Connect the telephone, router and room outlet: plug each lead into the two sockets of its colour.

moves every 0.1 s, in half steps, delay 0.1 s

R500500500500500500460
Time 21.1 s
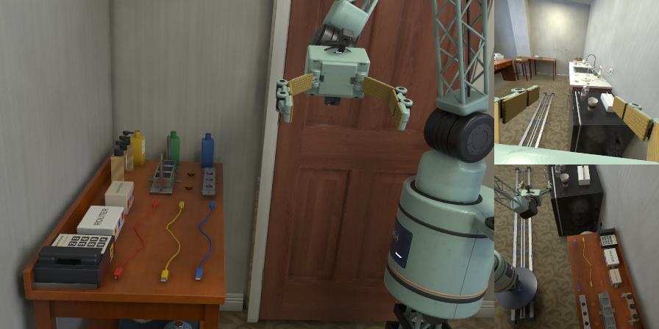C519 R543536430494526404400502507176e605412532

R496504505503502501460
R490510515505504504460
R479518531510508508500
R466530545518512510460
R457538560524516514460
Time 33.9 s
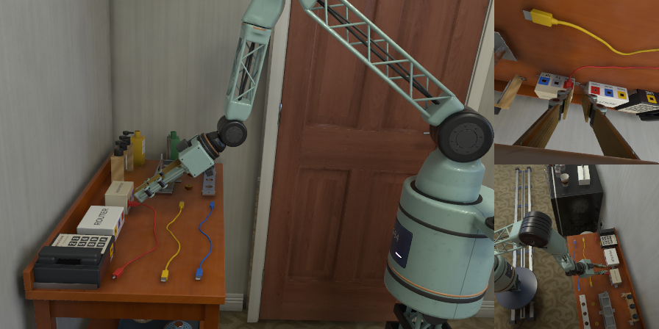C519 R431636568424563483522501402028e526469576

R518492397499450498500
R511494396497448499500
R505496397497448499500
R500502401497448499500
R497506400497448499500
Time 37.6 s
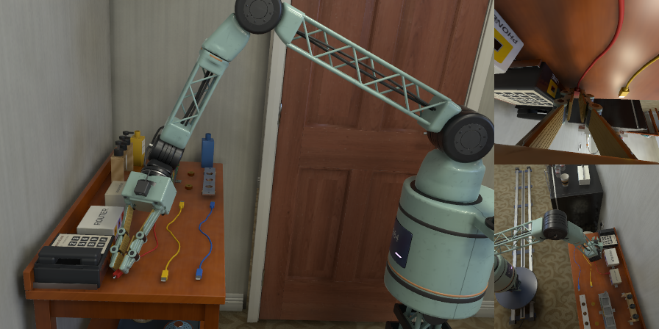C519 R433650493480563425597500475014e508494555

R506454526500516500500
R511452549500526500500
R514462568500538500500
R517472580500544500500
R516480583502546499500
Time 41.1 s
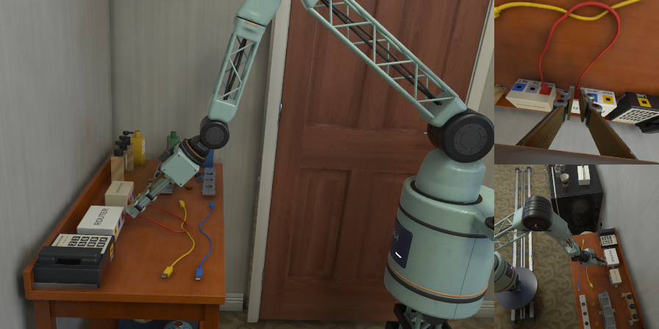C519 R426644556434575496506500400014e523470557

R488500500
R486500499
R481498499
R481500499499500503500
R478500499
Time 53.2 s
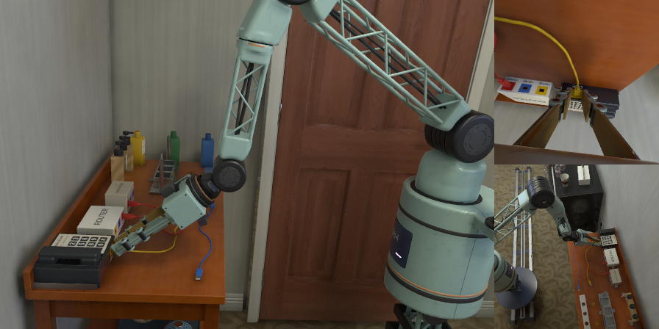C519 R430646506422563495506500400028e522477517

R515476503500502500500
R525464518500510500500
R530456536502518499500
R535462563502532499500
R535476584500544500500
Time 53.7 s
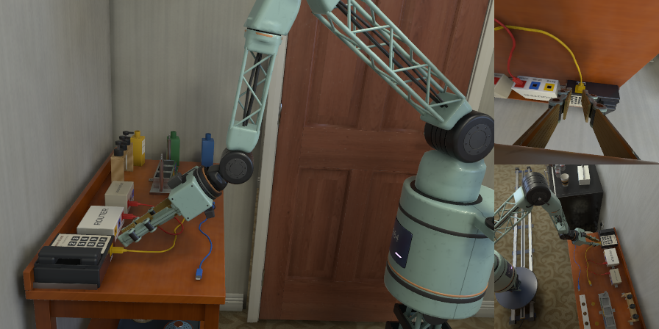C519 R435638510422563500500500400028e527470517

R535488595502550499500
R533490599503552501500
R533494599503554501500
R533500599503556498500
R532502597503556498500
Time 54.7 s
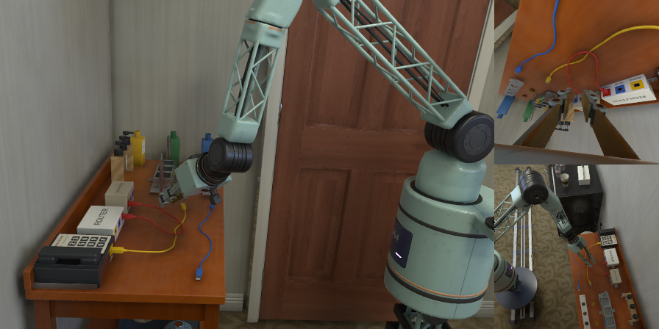C519 R453636561451564560422499438028e528469518

R528526583503546498500
R524522569503538501500
R518518547503526501500
R510512529502518499500
R504506514
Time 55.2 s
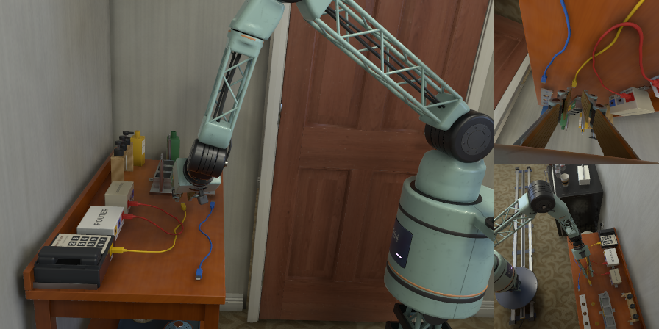C519 R461642581478563574404500471028e520478526

hold
R501500502
hold
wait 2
R499508505
R497516511
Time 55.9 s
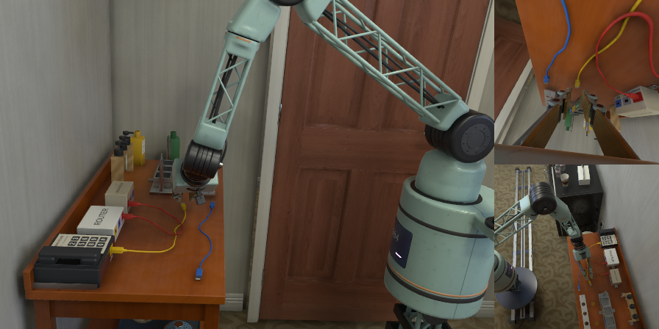C519 R461642583480563575404500474028e519478527

R495526519
R493532523501502502500
R494534522
R497530515500500500500
R498516508
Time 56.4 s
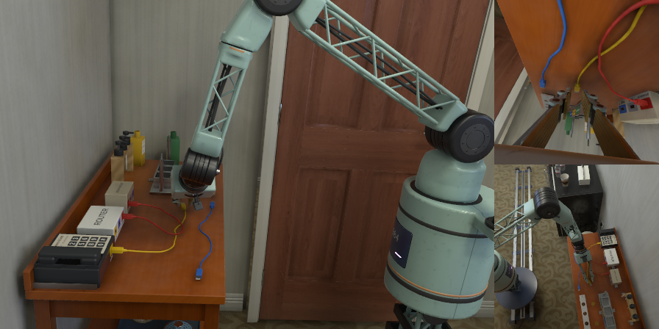C519 R460649587481563575403500475028e515485529

R498512504500498500472
hold
hold
hold
hold
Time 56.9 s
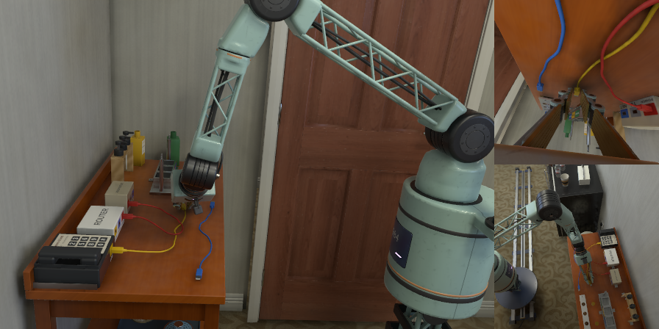C519 R459652589480563575403500474016e513487530

hold
R500498500
R500490500
R498480497500498500500
R494464482500488500500
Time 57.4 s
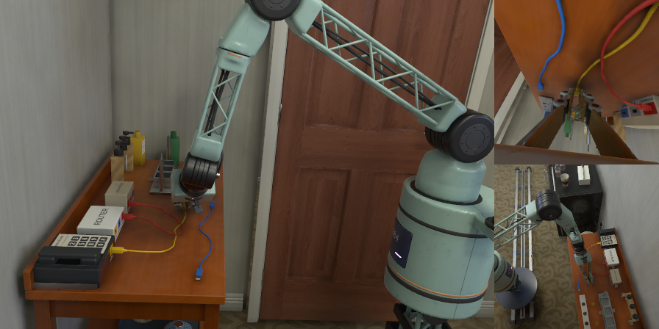C519 R459651589480563575403500474014e514486530

R488454468500478500500
R481452451500466500500
R474462441500458500500
R474472432500452500500
R474480427498450501500
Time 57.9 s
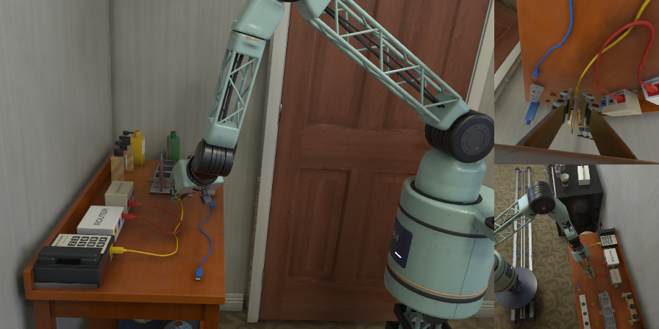C519 R455641579463563568412500452014e521475527

R473486426498448501500
R471490427498448501500
R471494427497446499500
R473500426497446499500
R473506426497446499500
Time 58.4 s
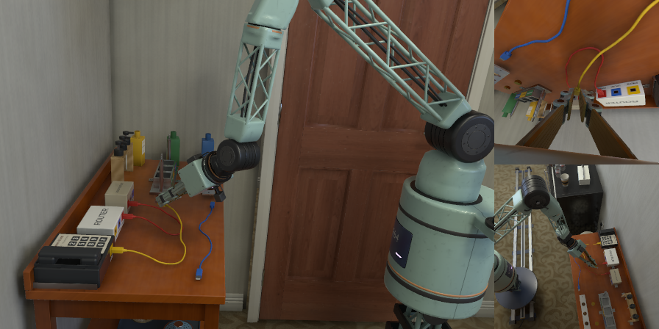C519 R447637557434562542447501415014e526468526

R471512422496446500500
R469518423496448500500
R468524426496448500500
R466530441496456500500
R466530457496464500500
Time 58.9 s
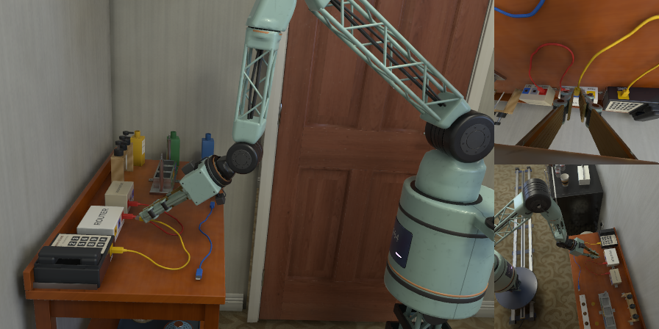C519 R439641537423563509489502401014e522472532

R470522476497474499500
R479516492497484499500
R488508500
hold
R497500502
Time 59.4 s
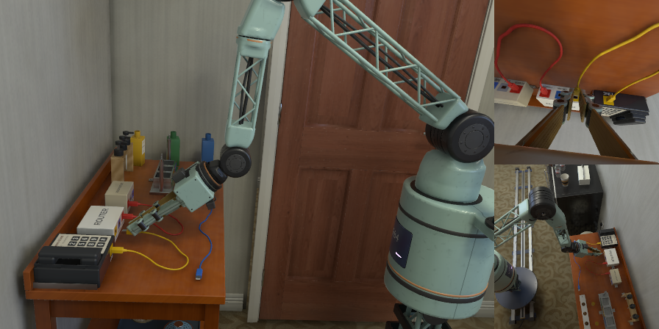C519 R434646532423563496505500400014e519476537

hold
hold
hold
hold
R496500500
R493500500
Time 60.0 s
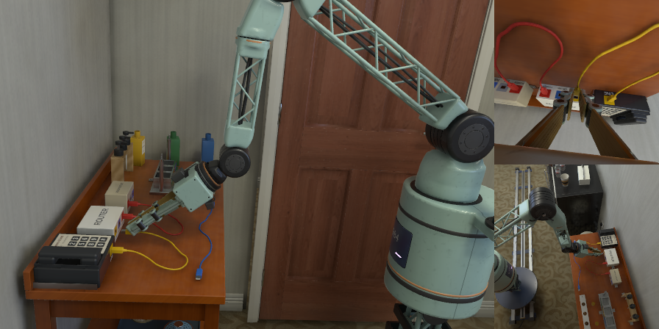C519 R433646532422563496505500400014e519476537

R490500499
R490500499
R490500499
R490500499
R490500499
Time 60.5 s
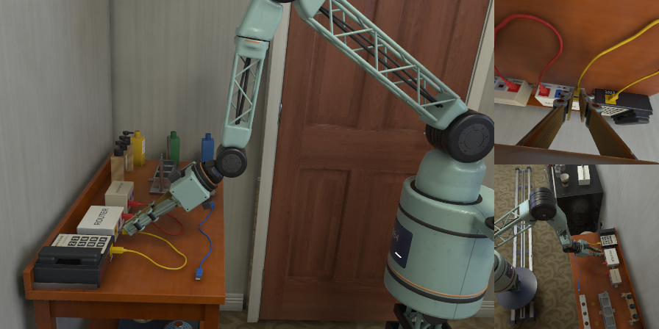C519 R430646532423563496505500400014e519477537

R488500500
R488500500
R490500499
R490500499
R488500500
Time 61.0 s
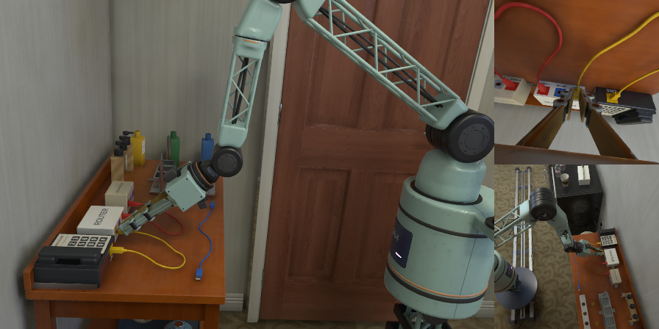C519 R428645532423563496505500400014e519477537

R486500499
R484500500
R483500498
R483500498
hold
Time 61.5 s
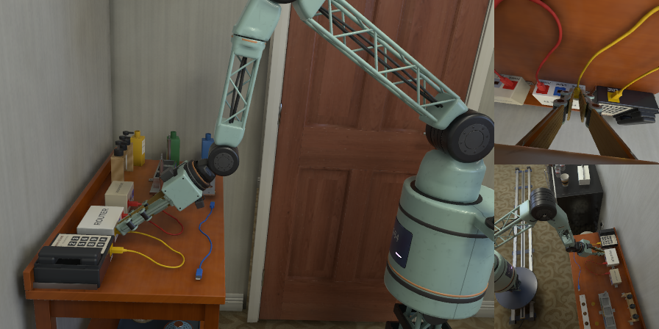C519 R426645532423564496505500400014e519477538

R487500498
R491500501
R496500500
R500500500
R504500500
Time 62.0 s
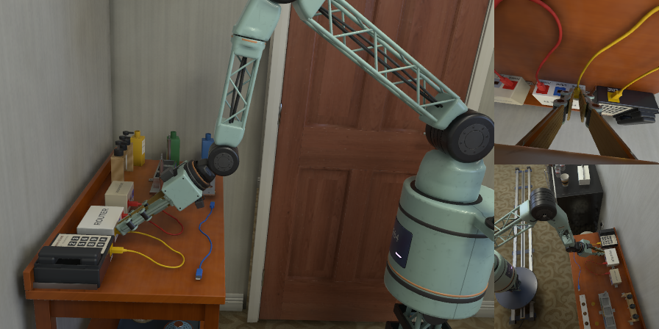C519 R426645532423564496505500400014e519477538

hold
hold
R500500500
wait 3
R500500500500500500514
hold
hold
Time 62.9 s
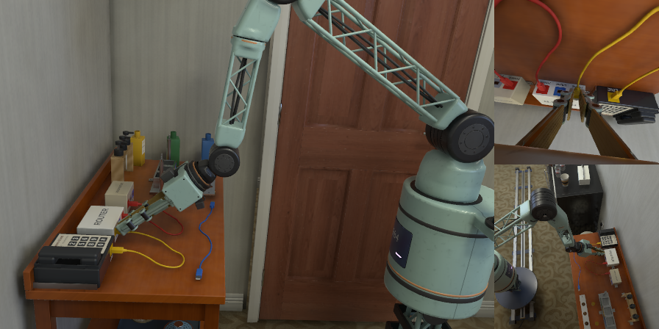C519 R426646532423563496505500400014e518477537

hold
hold
hold
R503496501
R510486501
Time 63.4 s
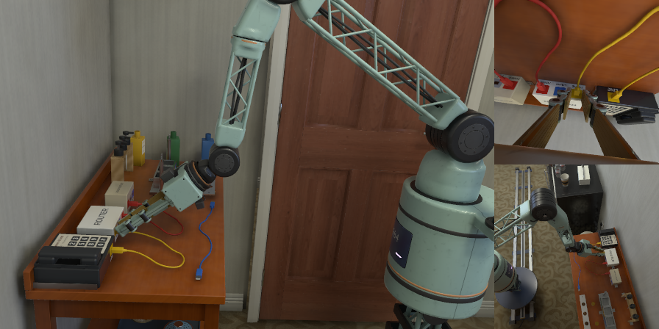C519 R426645532423563496505500400028e519477537

R520474498500496500500
R531460493500488500500
R544458488500476500500
R557466478500462500500
R562480471497452499500
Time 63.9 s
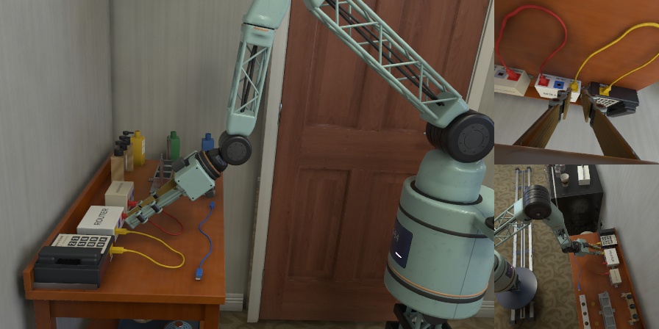C519 R435637530423563487517501401028e523470541

R562488468497446499500
R561492466497444499500
R561496466496442498500
R561498466496442498500
R562502468496440498500
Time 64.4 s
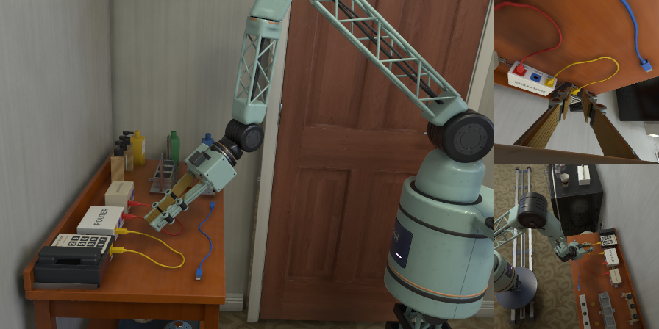C519 R451634521437563455560502420028e527465556

R566504466496440498500
R567510468496440498500
R566516466496440498500
R564522467496440498500
R562524468498442497500
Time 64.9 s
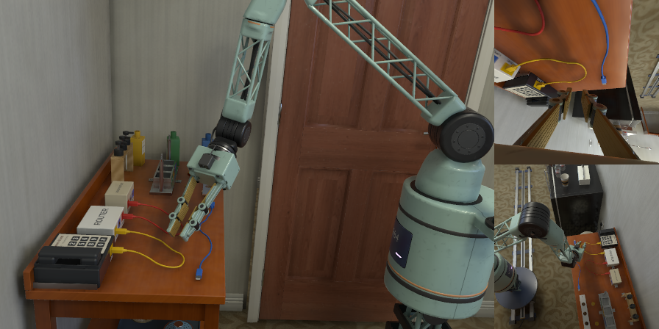C519 R468636511469563429592501460028e525468567

R556524474499450498500
R547524477499458498500
R533518485499470498500
R519512489499480498500
R509504495
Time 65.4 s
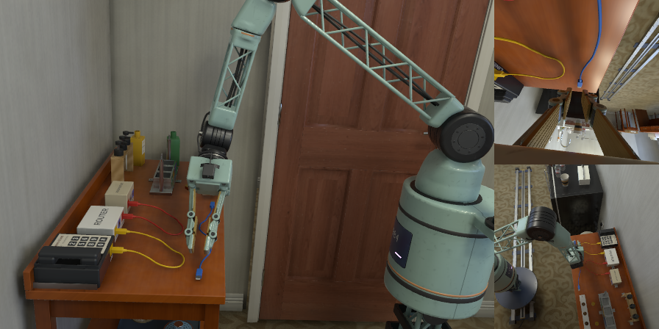C519 R480642505497563423600500496028e520476566

R503502498
hold
hold
R500500500500498500500
R500500500
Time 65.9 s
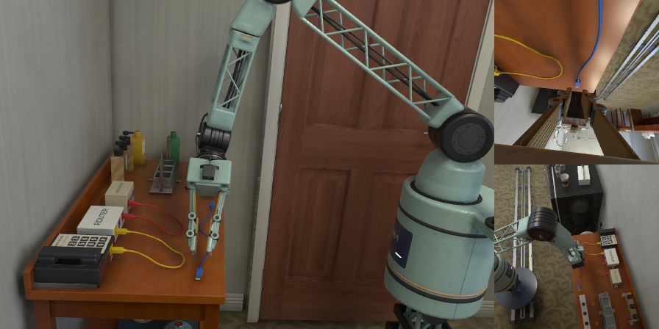C519 R481642505499563422600500499028e519477566

R498500501500500500500
R500500500
R499502498
R499508494
R500514488
R501526481
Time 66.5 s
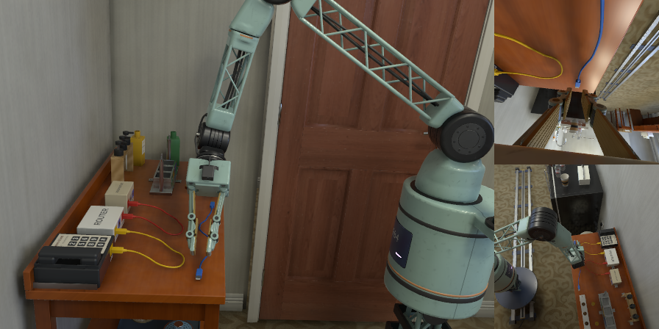C519 R481643504499563422600500499028e518478566

R500534477
R500534479
R501526486
R502520492
R500512496500502500472
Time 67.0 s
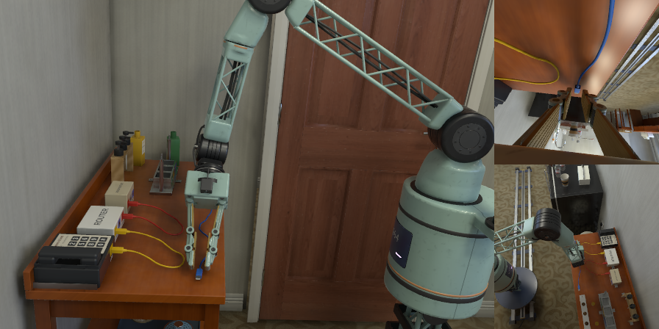C519 R481650499500563422600500500028e514484562

R499504498
R500502500
hold
hold
hold
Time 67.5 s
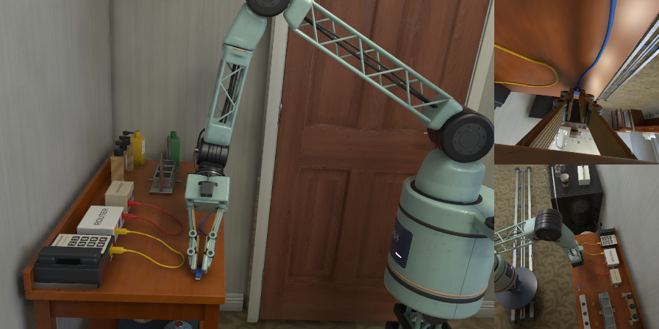C519 R481652499499563422600500499014e513485562

R500498500
R498490501
R496476505500504500500
R486462515500514500500
R474452527500526500500
R459456540500538500500
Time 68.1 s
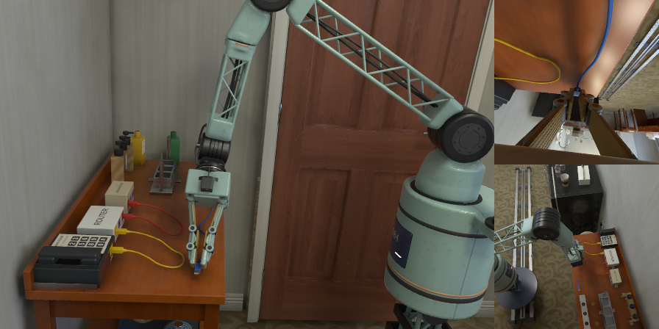C519 R480647500495563422600500494014e516481563

R450462550500548500500
R445474556500554500500
R445480556501556502500
R443486557501556502500
R444490558501556502500
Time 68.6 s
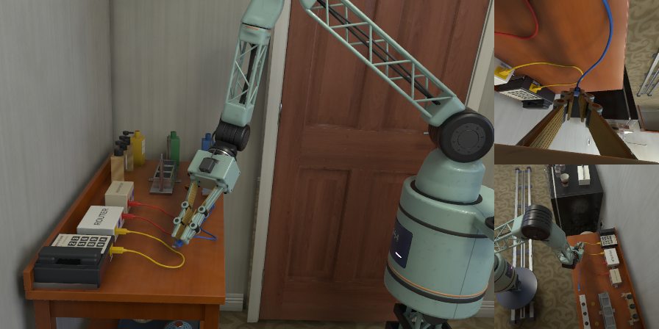C519 R465638515460563433585499448014e525469568

R444496558503556501500
R443500557503558501500
R443504557503558501500
R440510561504558502500
R440518561505558501500
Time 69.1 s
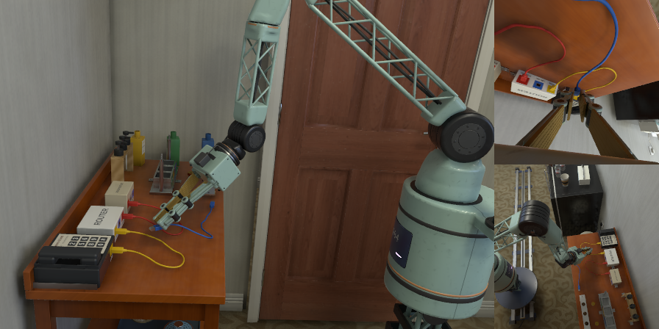C519 R452637529435563457554498416014e525468564

R439524559505556501500
R441528546504548500500
R447530531504540500500
R461522516504528502500
R474516506504518502500
